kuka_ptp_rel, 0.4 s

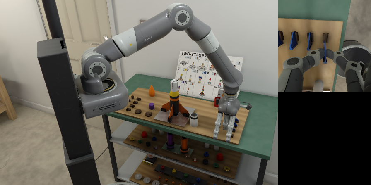R joints 7 62 -8 86 3 38 109, 654 -125 73, 0 0 -100, -77 -64 0, 0, tips 0 -10 175, 30 111 168, 0 9 177, -30 113 166. Torso joints 907. Base. Camera -65 -970 912, 26 83 -50, 94 -34 -9

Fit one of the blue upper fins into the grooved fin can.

PTP_REL {A1 -9.48, A2 -12.03, A3 -2.10, A4 13.36, A5 -0.83, A6 -0.34, A7 7.13}
SET_index({index_x 0.0, index_y -8.4, index_z 5.0})
SET_ring({ring_x 0.0, ring_y -10.2, ring_z 5.8})
SET_torso({t1 -1.7})
